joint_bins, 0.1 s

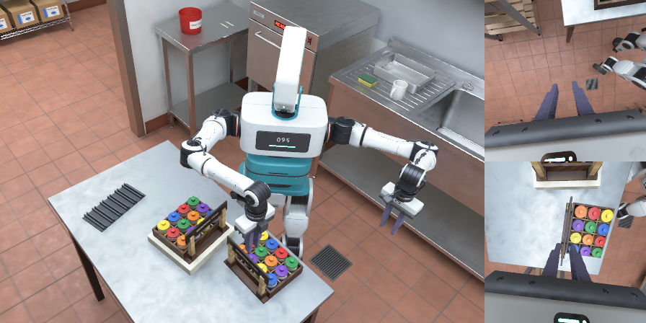R joints 107 17 -93 67 -76 99 7, 542 -96 242, 0 -1 -100, -69 72 -1, 22. L joints 98 66 -73 98 97 -113 -11, 430 379 249, 0 0 -100, -71 -70 0, 34. Torso joints 397. Base. Camera 1356 -129 1406, -72 -1 -69, -5 100 4

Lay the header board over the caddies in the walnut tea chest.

done
